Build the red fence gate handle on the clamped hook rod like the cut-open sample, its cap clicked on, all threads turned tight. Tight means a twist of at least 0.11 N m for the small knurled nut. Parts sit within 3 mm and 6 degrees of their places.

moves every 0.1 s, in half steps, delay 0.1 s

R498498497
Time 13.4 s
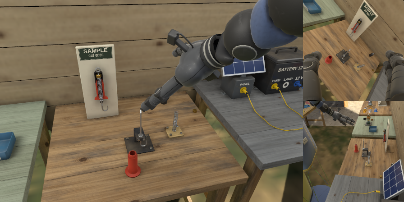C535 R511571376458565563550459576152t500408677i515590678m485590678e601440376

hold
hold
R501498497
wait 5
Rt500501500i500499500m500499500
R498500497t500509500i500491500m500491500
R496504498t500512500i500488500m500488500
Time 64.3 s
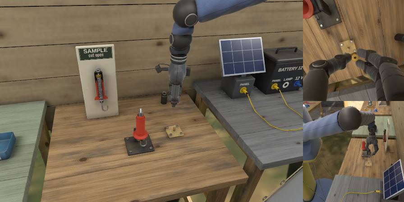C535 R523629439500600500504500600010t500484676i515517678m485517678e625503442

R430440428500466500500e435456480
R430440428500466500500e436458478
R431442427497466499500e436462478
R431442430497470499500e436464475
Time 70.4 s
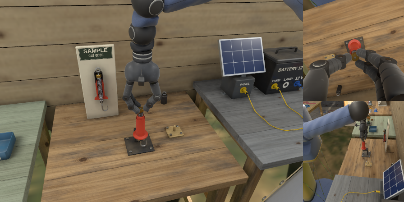C535 R494617408500600500402500522009t500484677i515516678m485516678e595504440

R498500497500582500500t500501500i500499500m500499500e503500501
R498500497500564500500t500499500i500501500m500501500
R498500497500520500500t500498500i500502500m500502500
R499502498500474500500t500497500i500503500m500503500
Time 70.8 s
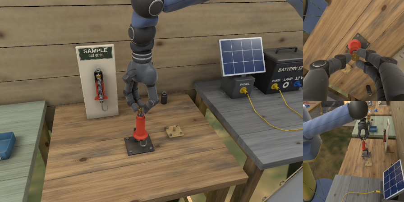C535 R494617407500600500426500567012t500483677i515517678m485517678e594504440

R500500500500434500500t500495500i500505500m500505500e505488497
R500498500500412500500t500494500i500506500m500507500
R499496498500404500500i500503500m500504500e502478492
R499498498500402500500
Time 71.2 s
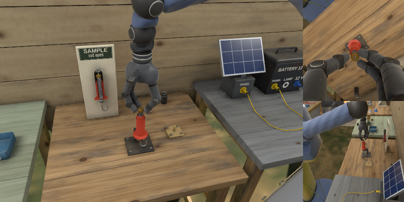C535 R494617408500600500403500524023t500477677i515523678m485522678e595501438

R500498500500402500500
R500500500500402500500e501480490
R497498499500402500500
R496498498500402500500
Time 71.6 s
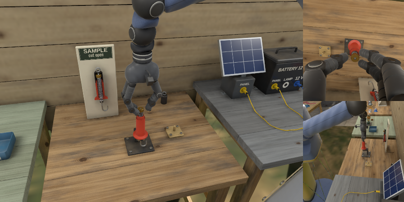C535 R494617408500600499411500454025t500476677i515523678m485523678e594496436

R497498499500400500500e495478487
R497498499502400499500
R497498499502400499500
R496498498500398500500e495478487
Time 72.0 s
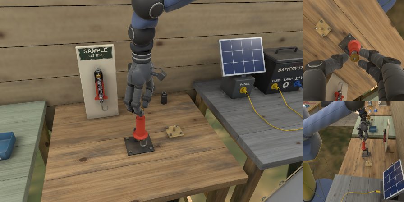C535 R494618409501600500465500407025t500476677i515523678m485523678e593491433

R496498498500398500500
R496500498500398500500e493476483
R496500498500400500500
R497498495500400500500e493476483
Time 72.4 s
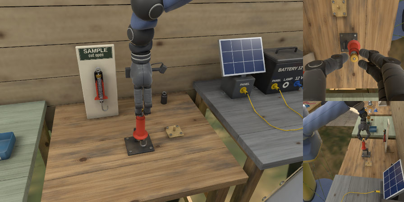C535 R493618409500600500537500407025t500476677i515523678m485523678e591485429

R497498495500398500500
R497498495500398500500e491474480
R499500494500400500500
R500498496500400500500
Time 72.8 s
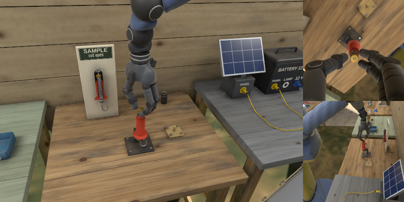C535 R493618408501600500590499457025t500476677i515523678m485523678e589479424

R500498496500398500500e491474480
R500498496500398500500
R499498494500398500500
R501500495500398500500e490476476
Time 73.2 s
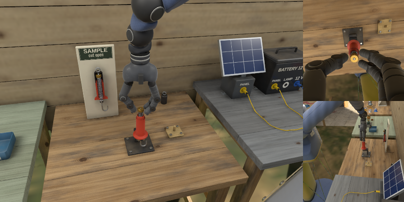C535 R493618408500600500596500529025t500476677i515523678m485523678e587474420

R500498496500400500500
R501498495500400500500
R502498496500398500500e490474476
R503498498500398500500
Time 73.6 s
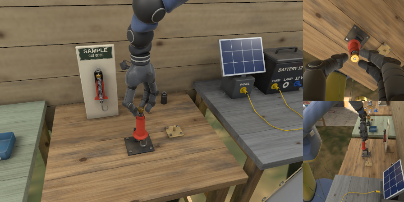C535 R493619407500600500551500586025t500476677i515523678m485523678e585467413

R501498497500400500500
R501498497500402500500t500504500i500496500m500498501e486478473
R501498497500418500500t500506500i500495500m500496501
R501498497500442500500t500506500i500495500m500495500
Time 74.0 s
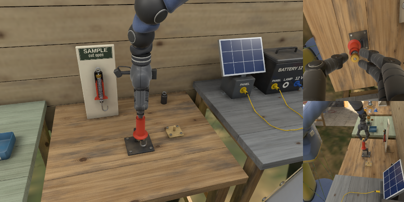C535 R494619407500600500482500598022t500478677i515521678m485522678e583462407

R501500497500468500500t500506500i500495500m500494500
Rt500506500i500494500m500494500
Rt500501500i500500499m500494500
Rt500503499i500498499m500498499
